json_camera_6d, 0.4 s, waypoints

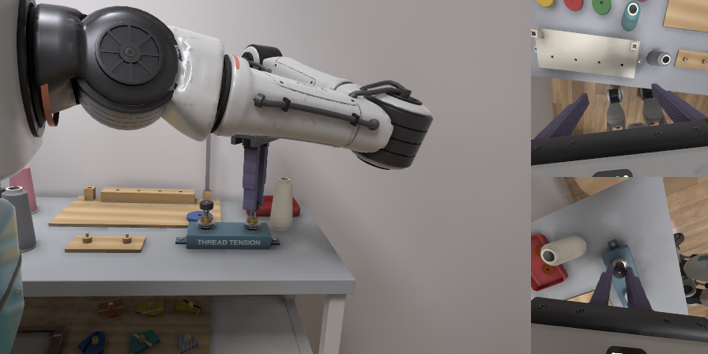R -24 48 763, -7 97 24, -37 20 -91, 25. L -526 -60 558, -6 97 24, 92 -3 38, 128. Base. Camera 316, 6 -97 -24
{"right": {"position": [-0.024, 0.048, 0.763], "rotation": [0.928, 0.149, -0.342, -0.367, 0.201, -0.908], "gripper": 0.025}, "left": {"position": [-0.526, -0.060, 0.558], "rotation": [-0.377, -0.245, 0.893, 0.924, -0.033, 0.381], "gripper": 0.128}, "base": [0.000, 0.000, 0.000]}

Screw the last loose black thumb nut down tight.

{"right": {"position": [-0.024, 0.048, 0.763], "rotation": [0.232, 0.251, -0.940, -0.970, -0.004, -0.241], "gripper": 0.013}, "left": {"position": [-0.526, -0.060, 0.558], "rotation": [-0.377, -0.245, 0.893, 0.924, -0.033, 0.381], "gripper": 0.128}, "base": [0.000, 0.000, 0.000]}
